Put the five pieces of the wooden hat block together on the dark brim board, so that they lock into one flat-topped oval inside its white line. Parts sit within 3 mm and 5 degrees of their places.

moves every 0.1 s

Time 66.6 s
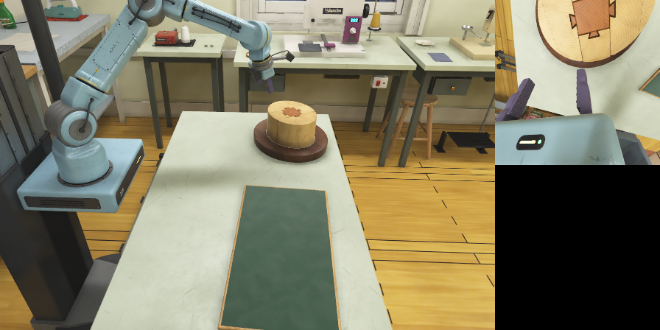C534 R520625546527595515545501411072e428555539

R455478483
R467485488
R479490493
R490495497
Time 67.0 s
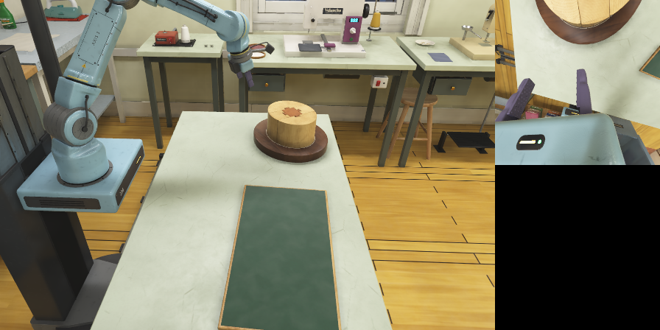C534 R506618540527595515545501411072e415544534

R497499499
hold
hold
hold
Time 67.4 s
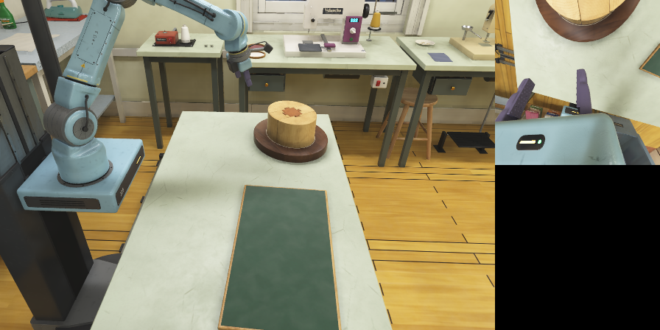C534 R505618540527595514545501411072e414544534

hold
hold
hold
hold
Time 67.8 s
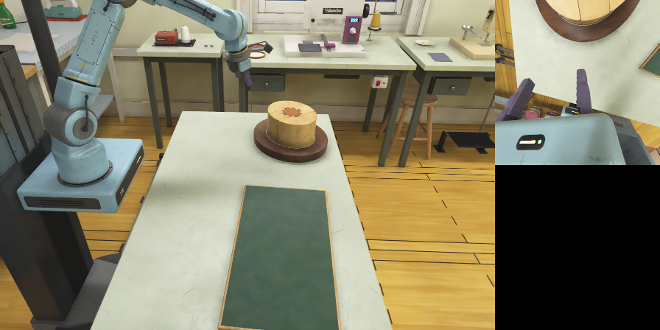C534 R505618540527595514545501411072e414544534

hold
hold
